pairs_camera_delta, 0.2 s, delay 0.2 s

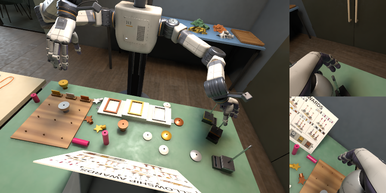R -282 -145 543, -12 71 69, -14 68 -72, 96, tips 15 -12 123, 21 106 124, 4 106 125, -13 107 122, -28 104 102. L 401 106 664, 18 91 38, -78 37 -51, 66, tips 15 -7 125, 24 -87 126, 6 -88 125, -10 -40 66, -22 -39 59. Base. Camera 1417, 12 -71 -69

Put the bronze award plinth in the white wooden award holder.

R: position x=+0 y=+1 z=+0 | L: position x=-15 y=+41 z=+48 rotation rx=+1.9 ry=-10.7 rz=-9.8 grip=+1 thumb thumb_x=+0 thumb_y=+0 thumb_z=+0 index index_x=+0 index_y=+0 index_z=+0 middle middle_x=+1 middle_y=+0 middle_z=+0 ring ring_x=+0 ring_y=+0 ring_z=+0 little little_x=+0 little_y=+0 little_z=+0 | base forward=+0 left=+0 turn_left=+0.0
